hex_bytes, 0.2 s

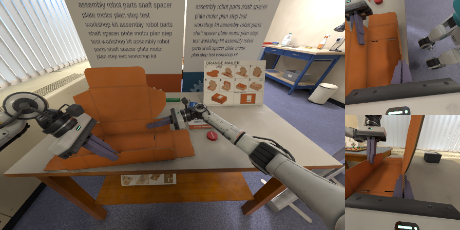R -113 377 427, -96 24 -13, -11 9 99, 2. L -212 366 248, 50 86 6, 12 0 -99, 2. Base. Head -15 36. Camera 1227, 0 59 81, 100 0 0

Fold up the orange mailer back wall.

7A18048177D2832728FFB7F97DC8367F47E2802AB1800800800800800
